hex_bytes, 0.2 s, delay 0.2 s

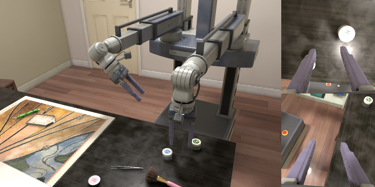R -19 471 824, 66 74 -14, -21 0 -98, 50. L 116 533 600, 0 100 0, -98 0 21, 49. Camera 1227, -2 49 87, 100 4 0

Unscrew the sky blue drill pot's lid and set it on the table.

8008008008008008005EA84E85D8018047F8824620
